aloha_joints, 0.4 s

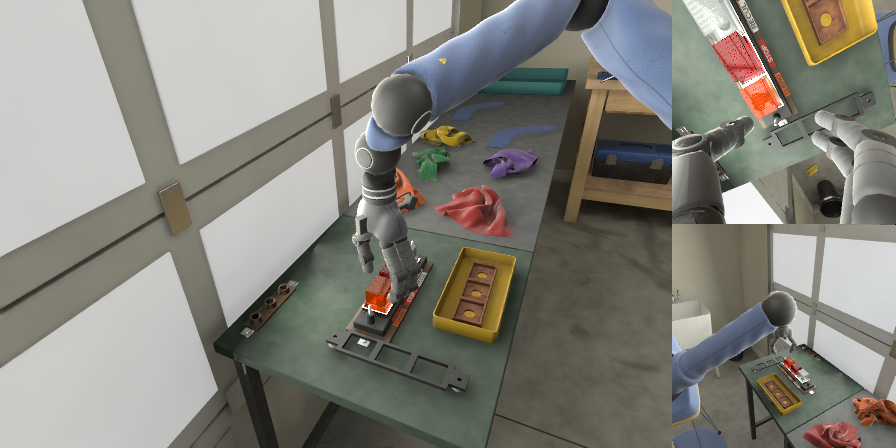R joints 129 22 -116 107 -70 31 16, 708 -47 945, -1 0 -100, -91 41 1, 80, tips 0 -52 176, 15 50 178, -15 50 178. Torso joints 476. Base. Camera 373 521 1465, 52 -68 -51, -82 -57 -9
[2.247, 0.392, -2.032, 1.875, -1.216, 0.538, 0.283, 0.52, 0.000, -0.052, 0.176, 0.015, 0.050, 0.178, -0.015, 0.050, 0.178, 0.476, 0.000, 0.000, 0.000]

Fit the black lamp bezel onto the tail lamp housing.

[2.170, 0.370, -1.938, 1.937, -1.234, 0.467, 0.985, 0.52, 0.000, -0.052, 0.176, 0.015, 0.050, 0.178, -0.015, 0.051, 0.178, 0.476, 0.000, 0.000, 0.000]
